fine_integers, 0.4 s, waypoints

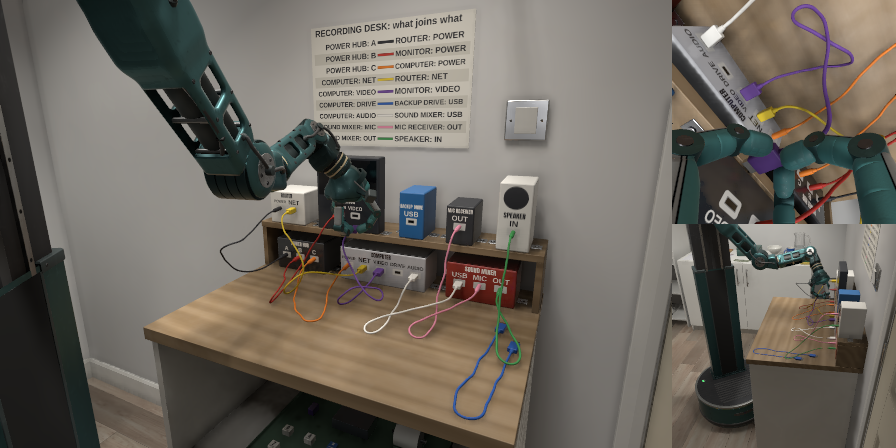R 371 478 149, 10 18 -98, -99 7 -9, 13, tips 0 -20 138, 5 3 131, -16 9 139. Base. Camera 261 -478 430, 8 96 -26, 100 -8 -2
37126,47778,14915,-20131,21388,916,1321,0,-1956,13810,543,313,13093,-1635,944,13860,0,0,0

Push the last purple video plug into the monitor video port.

35813,50543,16780,-20304,21774,915,30,0,-957,13187,551,276,13096,-341,247,12944,0,0,-2
